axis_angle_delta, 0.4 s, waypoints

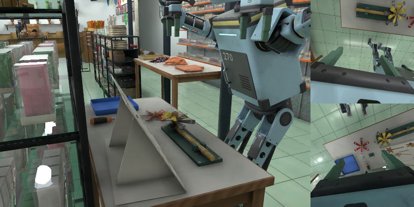R 431 29 399, 0 0 -100, 0 100 0, 110. L 274 415 396, 0 0 -100, 0 -100 0, 110. Base. Camera 778 1187 432, -21 -93 -29, -97 22 -2

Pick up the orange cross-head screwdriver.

right position: 0.0 0.0 0.0
left position: 0.0 0.1 0.0
base: 4.5 6.6 2.9
